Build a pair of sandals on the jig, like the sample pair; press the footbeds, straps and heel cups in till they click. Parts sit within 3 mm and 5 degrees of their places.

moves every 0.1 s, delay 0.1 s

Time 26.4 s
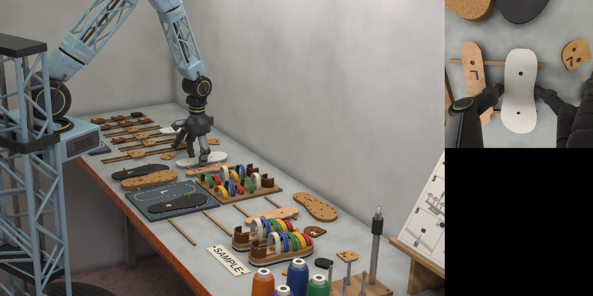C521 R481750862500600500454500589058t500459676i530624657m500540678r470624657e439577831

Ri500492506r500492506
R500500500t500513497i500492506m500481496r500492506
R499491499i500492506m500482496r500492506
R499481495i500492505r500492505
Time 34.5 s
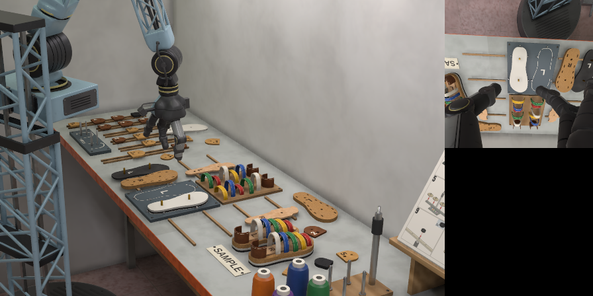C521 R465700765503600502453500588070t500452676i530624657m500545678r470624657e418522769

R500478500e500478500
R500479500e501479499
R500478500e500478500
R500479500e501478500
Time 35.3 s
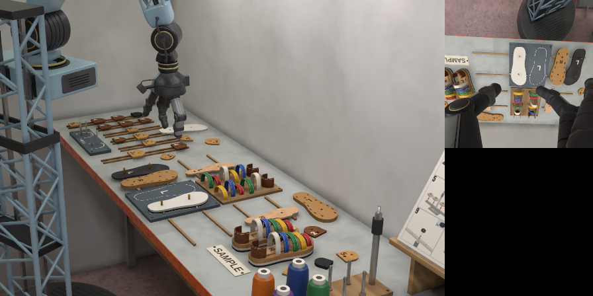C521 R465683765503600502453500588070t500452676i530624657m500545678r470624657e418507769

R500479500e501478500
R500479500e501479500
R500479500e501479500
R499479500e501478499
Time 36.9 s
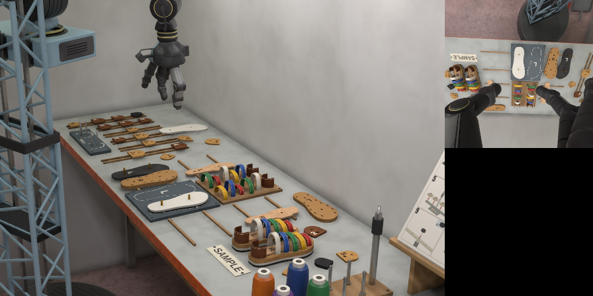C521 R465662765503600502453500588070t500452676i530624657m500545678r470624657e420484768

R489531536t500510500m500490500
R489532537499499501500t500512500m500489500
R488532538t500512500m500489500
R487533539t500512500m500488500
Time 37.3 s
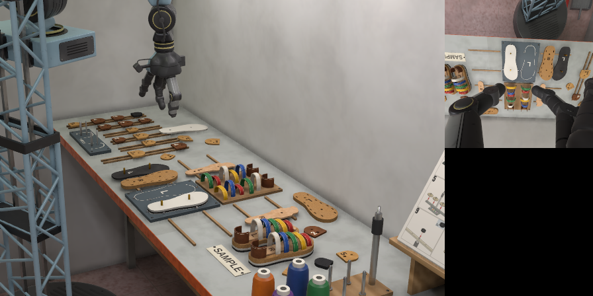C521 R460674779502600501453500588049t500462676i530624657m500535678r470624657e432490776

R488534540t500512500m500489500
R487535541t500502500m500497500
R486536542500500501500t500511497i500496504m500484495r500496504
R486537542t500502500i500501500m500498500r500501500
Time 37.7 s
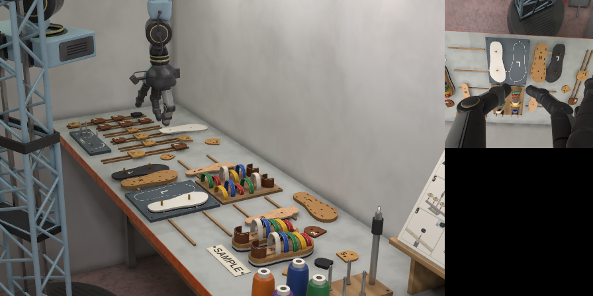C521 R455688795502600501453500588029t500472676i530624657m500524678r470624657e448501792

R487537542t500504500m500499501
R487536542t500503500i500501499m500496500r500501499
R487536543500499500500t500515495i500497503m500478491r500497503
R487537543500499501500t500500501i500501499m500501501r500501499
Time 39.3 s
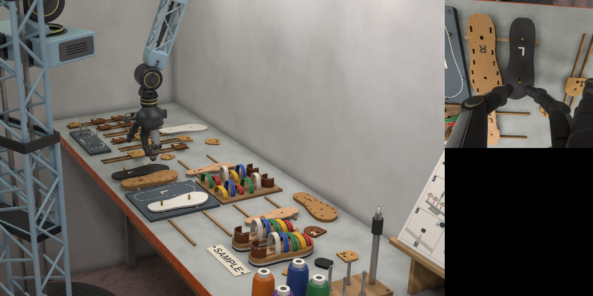C521 R440736840500600500452500588019t500478676i530624657m500520678r470624657e469555850

R497515501
R497519501500500501500
R500517501
R500516500
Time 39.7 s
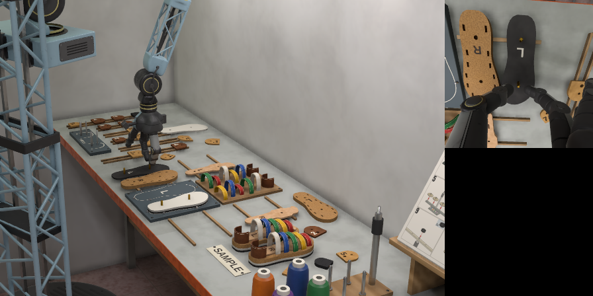C521 R439743840499600500452500588019t500478676i530624657m500520678r470624657e472562851

R500515499
R500510500
hold
hold
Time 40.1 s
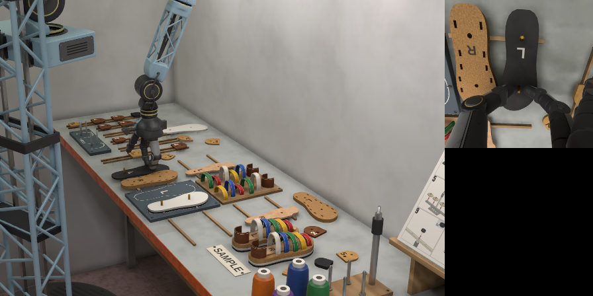C521 R439747840500600500452500588019t500478676i530624657m500520678r470624657e472566851

R499502500t500501500m500498500
R499503500t500504500m500495500
hold
Rt500504500m500495500
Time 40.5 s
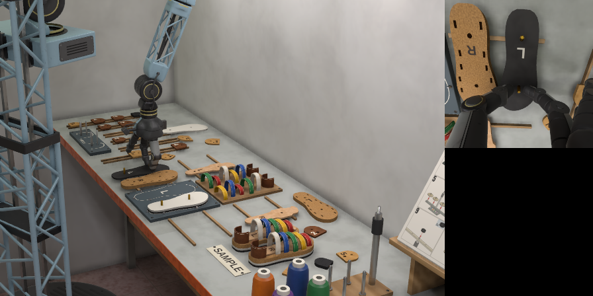C521 R439747840500600500452500588016t500479676i530624657m500518678r470624657e472566852

Rt500505500m500495500
R499503501m500495500
Rt500505500m500495500
Rt500506500m500499500
hold
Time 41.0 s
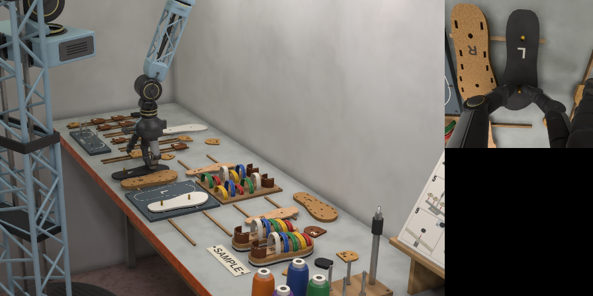C521 R440746840500600499452501588011t500480677i530624657m500514679r470624657e472566852

Rt500507499
Rt500508499m500499499
R498502502
R498493502t500508499
R499482500t500507499
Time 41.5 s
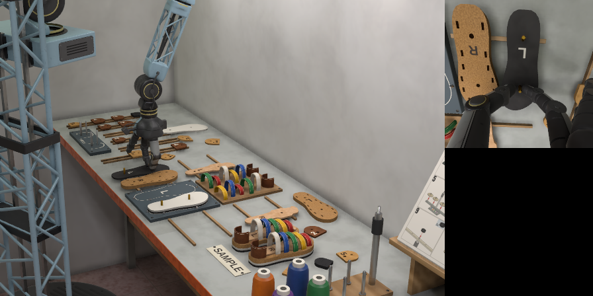C521 R440746840500600499452501588008t500484677i530624657m500515679r470624657e472566852

R503472494t500506497i500499501m500490496r500499501
R507469487t500514493i500496504m500474488r500496504
R515475473t500523487i500493506m500461477r500493506e507472464
R523483460t500525486i500491507m500459475r500491507
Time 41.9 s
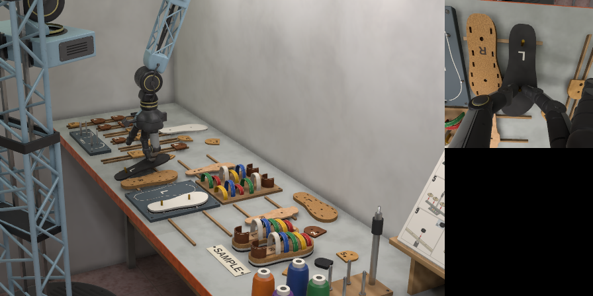C521 R440737838500600500452500588002t500488676i530624658m500513678r470624658e471556848

R528492451t500526485i500491507r500491507
R529496450t500525486i500494504r500494504
R528500451i500497502r500497502
R527501451
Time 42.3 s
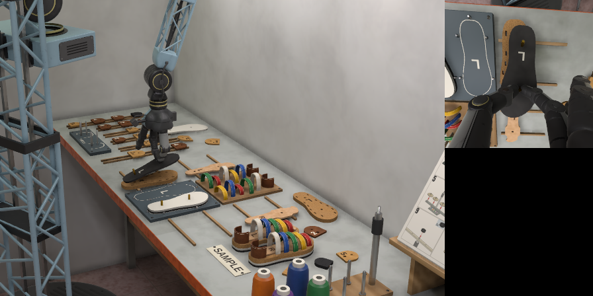C521 R451733821499600500452500588000t500489675i530609670m500512678r470609670e477550828

R527506451e509503447
R526511455e508508451
R519518467e509515465
R510520482499500500500e508520483
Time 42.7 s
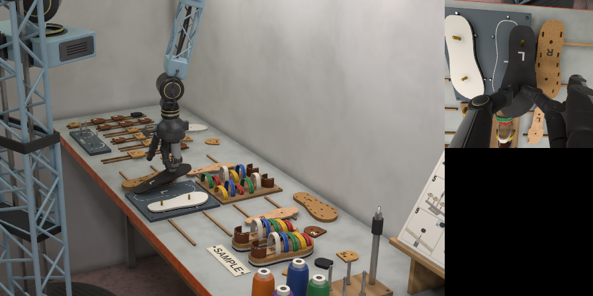C521 R462735801499600500452499588000t500489675i530606672m500512678r470606672e481551807

R503515494e505516496
R501508498e502509501
R500502499e501502502
Re501500501
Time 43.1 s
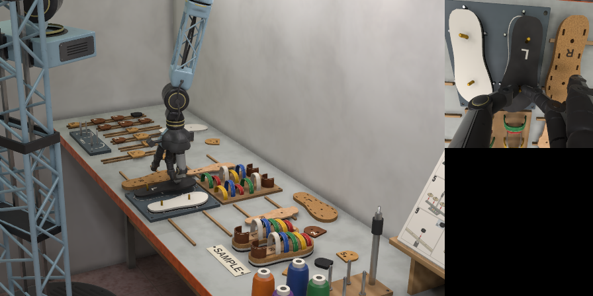C521 R465741796499600499452500588000t500489675i530606672m500512678r470606672e483557802

hold
hold
hold
hold
hold
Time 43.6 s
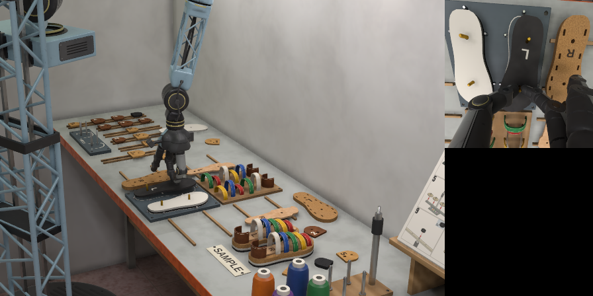C521 R465741796499600499452500588000t500489675i530606672m500512678r470606672e483557802

R499503500500496500500
R498505500500492501500
R498505500500493501500
R499505500
R499507499
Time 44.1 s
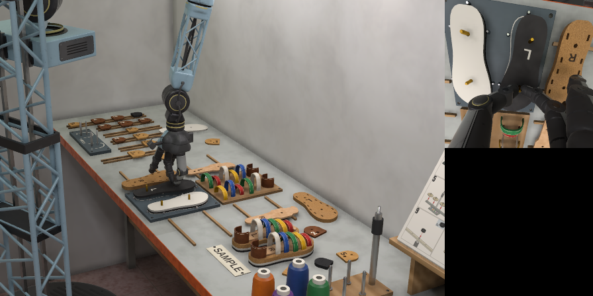C521 R464743796498600499446499584000t500489675i530606672m500512678r470606672e484559803

R499509500500500500500
R499507500
hold
hold
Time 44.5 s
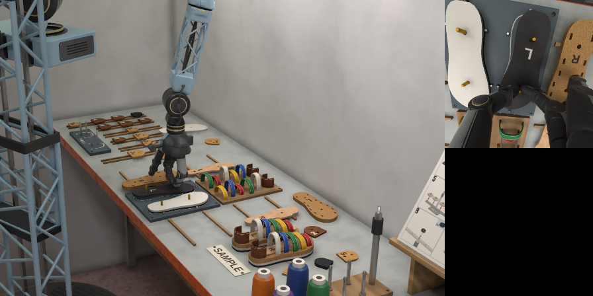C521 R464745796497600499446499584000t500489675i530605672m500512677r470605672e484561803

hold
R499497500
R499491500
R500491500
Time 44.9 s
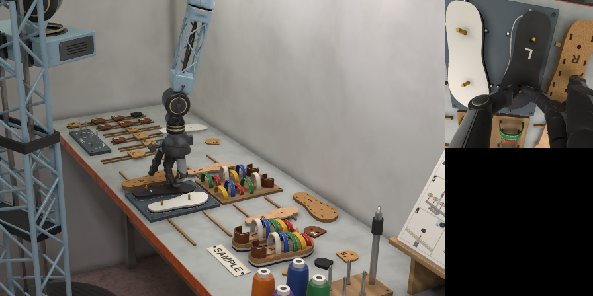C521 R464744796497600499446499584000t500489675i530605672m500512677r470605672e484560803

R500494500
hold
hold
hold
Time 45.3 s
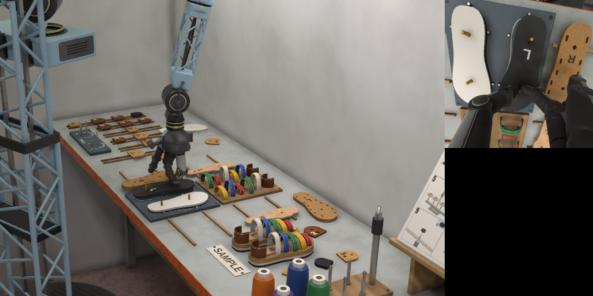C521 R464742796497600499446499584000t500489675i530605672m500512677r470605672e483558803

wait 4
R502499500500496503500
R503500500499493505500
R503501500499494504500
R501503501
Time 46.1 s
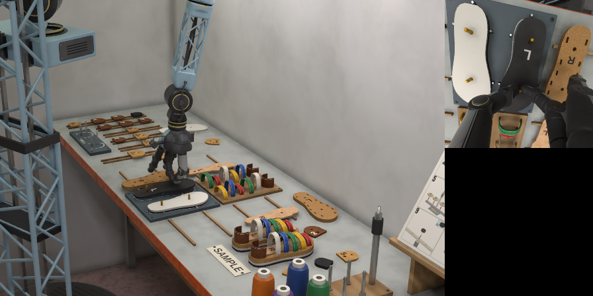C521 R465742796493600498441497580000t500489675i530605672m500512677r470605672e483558803

R500506500i500502498m500459475r500502498
R500509500
R499507500
hold
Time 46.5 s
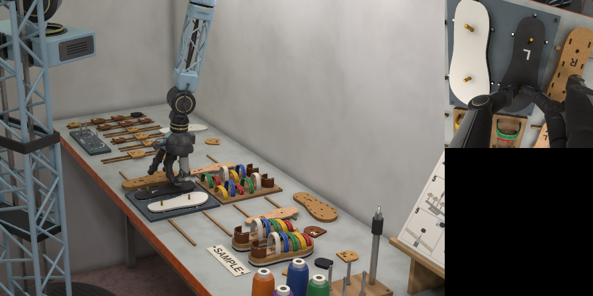C521 R465744796492600498440497580000t500489675i530603673m500512677r470603673e484560804

R500500500500500500500
hold
hold
R500499500t500513494i500503498m500478489r500503498
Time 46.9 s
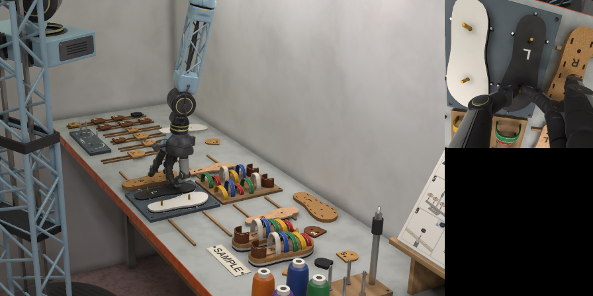C521 R465745796492600498440497580000t500489675i530602674m500512677r470602674e484561804

R500498500t500501500i500501500m500499500r500501500
Rt500499500m500501500
hold
Rt500499499m500499499
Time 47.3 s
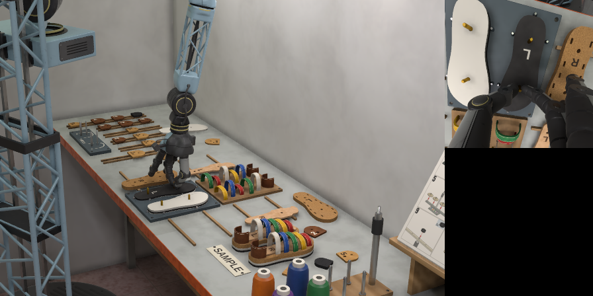C521 R465745796492600498440497580004t500487676i530601674m500515678r470601674e484560804

Rt500499499m500500499
Rt500494500i500505497m500504500r500505497
Rt500489500i500513491m500509500r500513491
R500498500t500487500i500515489m500511500r500515489
R500494500t500487500i500510493m500511500r500510493
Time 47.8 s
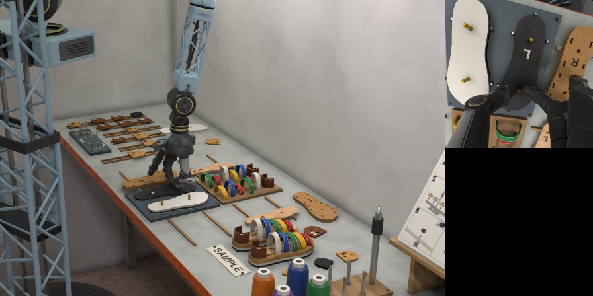C521 R465745796492600498440497580013t500482675i530607671m500518678r470607671e484560804

R499482500t500488500i500511491m500511500r500511491
R496470502t500488500i500508493m500511500r500508493
R487468508500502499500t500488500m500511500
R475476515501504498500t500488500i500503497m500512500r500503497
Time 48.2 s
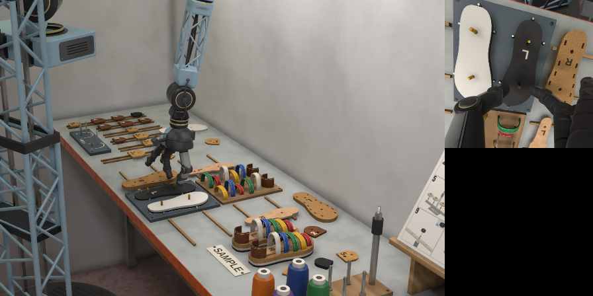C521 R465738796492600498440497580041t500467675i530621660m500532678r470621660e482553804

R463488523501506498500m500508500
R456497528501507497500i500501499m500504500r500501499
R453507530501507496500e502522539
R456514528500506496500e504532536
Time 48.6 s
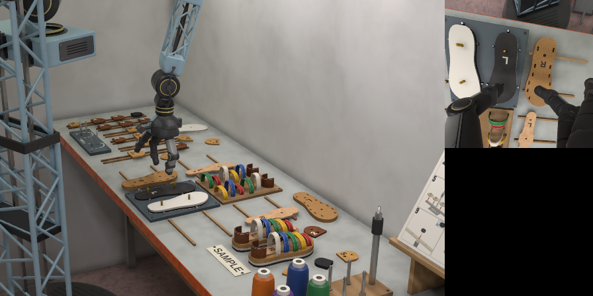C521 R452732804496600499446498584063t500457675i530624657m500542678r470624657e480549813

R468521519500505498500e506536525
R482523510501503499500
R492517504
R497508501
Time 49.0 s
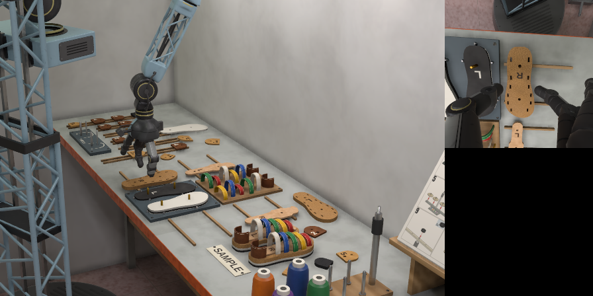C521 R438740813500600500452500588063t500456675i530624657m500542678r470624657e482564824

hold
hold
hold
R502508500499500500500t500498500m500502500
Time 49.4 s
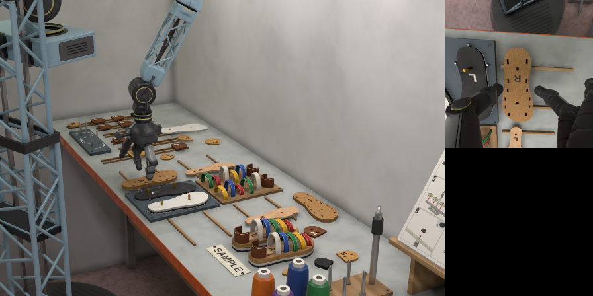C521 R437741813500600501452499588063t500456675i530624657m500542678r470624657e482565824

R502516499
R502519499
R501514499500500499500
R499507501
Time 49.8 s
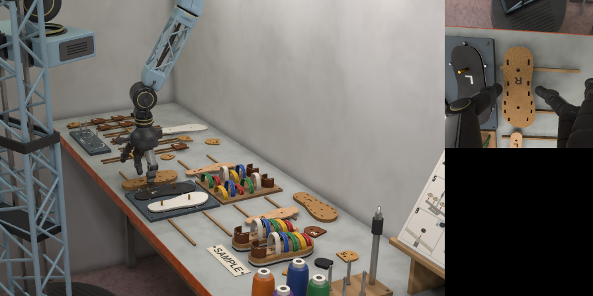C521 R438746813500600500452500588066t500455675i530624657m500544678r470624657e483570826

R497503504
R497500506
R497500506
hold
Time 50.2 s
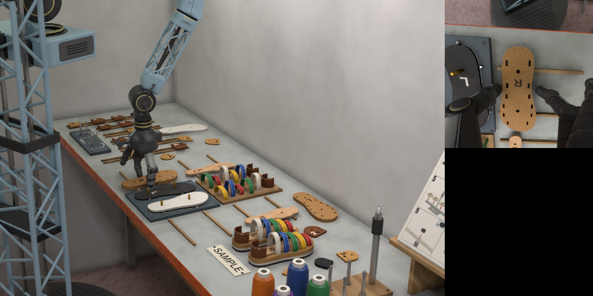C521 R437748814500600500452500588067t500454675i530624657m500544678r470624657e483573828

R499501501
R501503499
R501504498
R501504498
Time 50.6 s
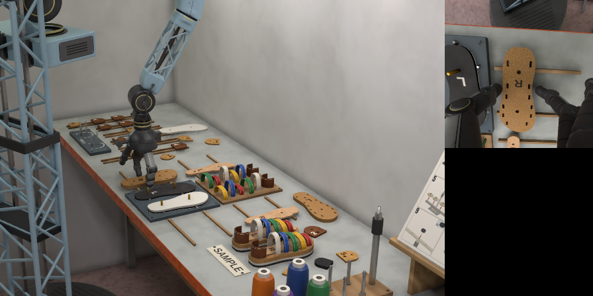C521 R437748814501600500452500588067t500454675i530624657m500544678r470624657e483573829

R500503499
hold
hold
hold
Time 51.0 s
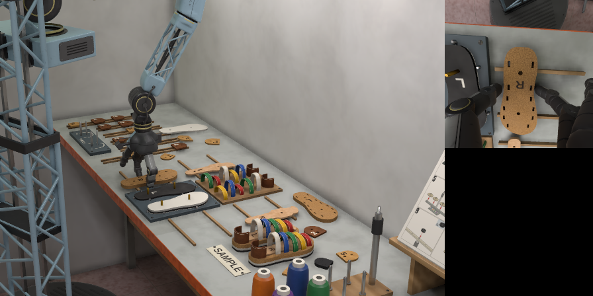C521 R437750814501600500452500588067t500454675i530624657m500544678r470624657e483575828

R500500500t500503500m500497500
R500501500t500505500m500495500
hold
Rt500505500m500495500
Rt500500501m500495500
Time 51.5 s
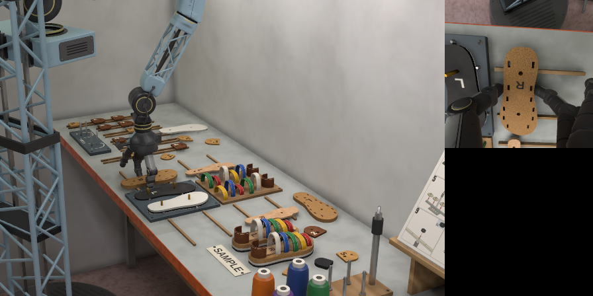C521 R437750814500600500452500588058t500458676i530624657m500540678r470624657e483575828

Rt500503500i500500501m500495499r500500501
Rt500508498i500495504m500487497r500495504
Rt500515497i500493506m500480495r500493506
Rt500515497i500492506m500479495r500492506
Rt500516497i500492506m500478495r500492506
Ri500492506m500477495r500492506
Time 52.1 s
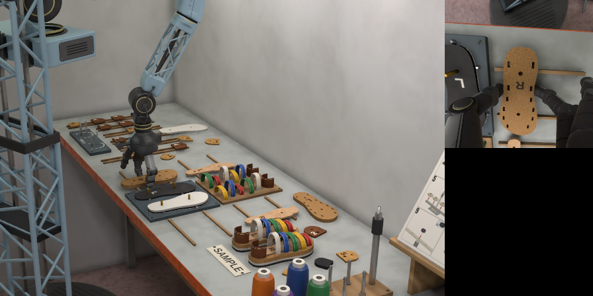C521 R437750814501600500452500588055t500459676i530618662m500538678r470618662e483575828

R500498500i500492505r500492505
R500489499i500492505r500492505
R502479496i500492505m500477494r500492505e498476492
R508472485i500492505r500492505e499467477
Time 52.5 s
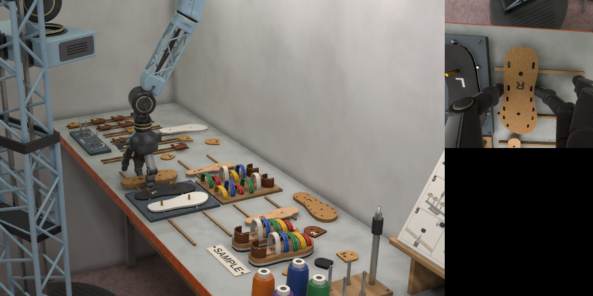C521 R437749814501600500452500588055t500460676i530608669m500538678r470608669e483573828

R515472472i500492504r500492504
R522478459501500499500i500492504r500492504
R526485453
R527489450501500499500
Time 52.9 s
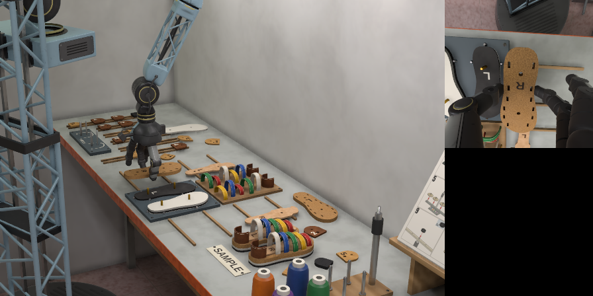C521 R443738804501600500452500588055t500460676i530599674m500538678r470599674e483561816

R527491450501501498500e497482439
R527493449e494484438
R527494449500501498500e492485442
R527498451e490491443
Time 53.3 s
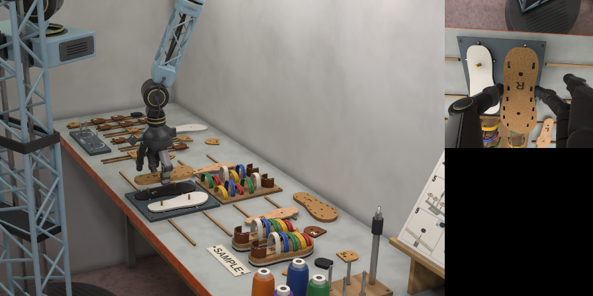C521 R455734782503600502453500588055t500460676i530596676m500538678r470596676e481552785

R525504455500500498500e491498448
R517513468e496510464
R510517482e501516480
R504514494e504514495
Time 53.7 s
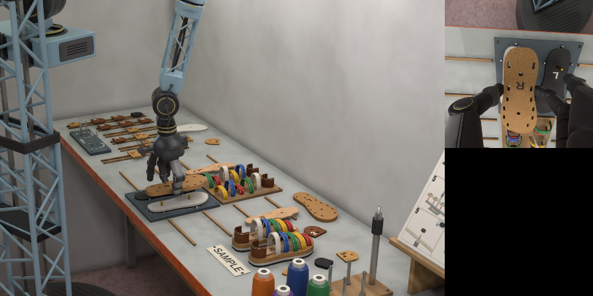C521 R464737766505600502453500588055t500460676i530596676m500538678r470596676e479554769

R502507498e503507500
Re501503501
Re500501501
Re500500501
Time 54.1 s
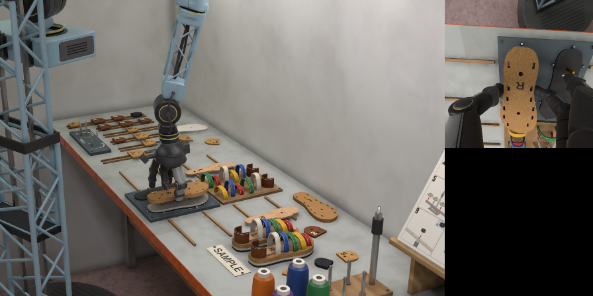C521 R465740765505600502453501588055t500460676i530596676m500538678r470596676e480556769

Re500500501
Re500500500
Re500500500
Re500500500
Re500500500
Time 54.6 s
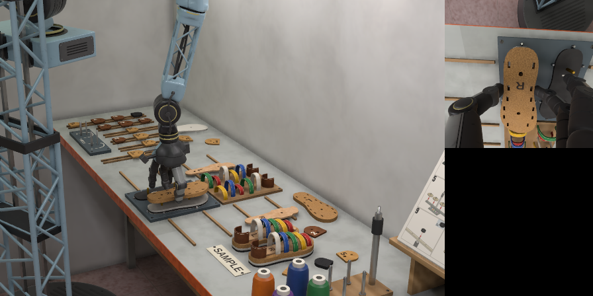C521 R465740765505600502453501588055t500460676i530596676m500538678r470596676e480556769

R500500500e500500500
Re500500500
Re500500500
Re500500500
hold
R500501500501500500500
R500503500502501501500
R499506499
R500510500
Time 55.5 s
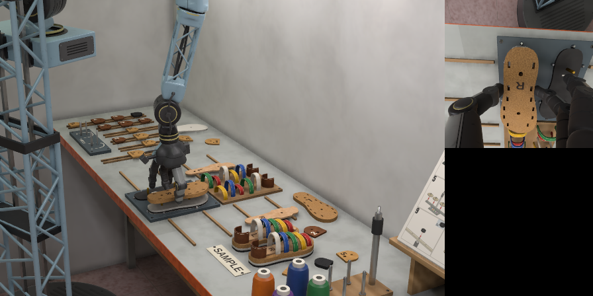C521 R465740765504600503453500588055t500460676i530596676m500538678r470596676e480556767

R500512500
R500513500
R499511500
hold
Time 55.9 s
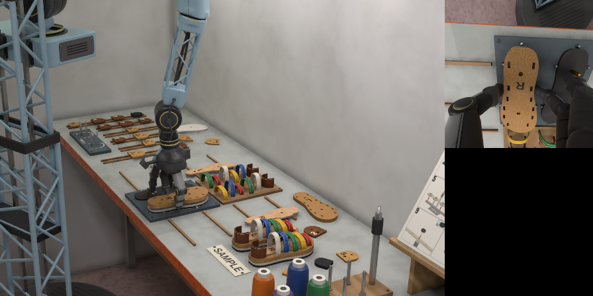C521 R465745765504600503453499588055t500460676i530596676m500538678r470596676e481561766

hold
R500501500
hold
Rt500511498i500499500m500482496r500499500
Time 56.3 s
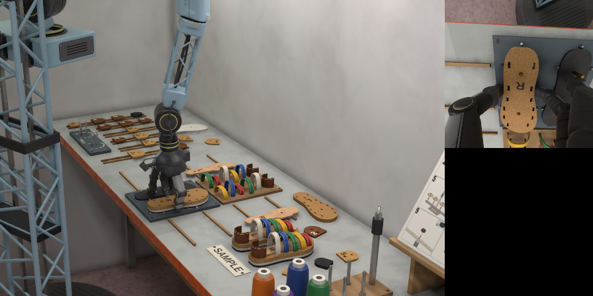C521 R465746765504600503453499588056t500459675i530595676m500539678r470595676e481562766

Rt500504499m500494499
R500500500t500499500i500501500m500501500r500501500
Ri500501500r500501500
Rt500499500
Rt500499500m500500499
R500499500t500497500m500502500
R500498500t500493500i500509495m500506500r500509495
R500495500i500517490r500517490
R500489500t500496500i500517490r500517490
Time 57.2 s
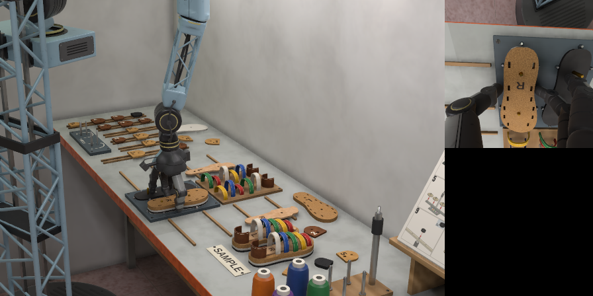C521 R465746765504600503453499589066t500454676i530600673m500544678r470600673e481562766

R500483500i500511493m500501500r500515490
R499486500i500514490r500512491
Ri500513490r500510492
Ri500509493
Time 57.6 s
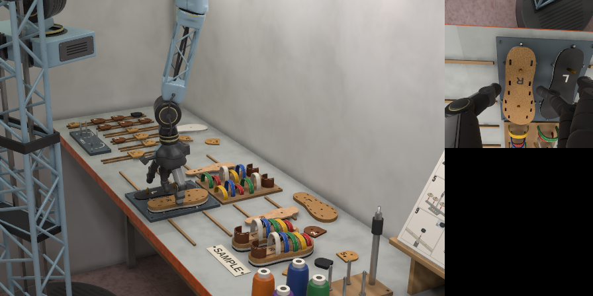C521 R465741765504600503454499589070t500452675i530618662m500546678r470620661e479557766

R501500500
hold
R510498498t500503500m500497500r500501499
R528497494t500507500m500493500
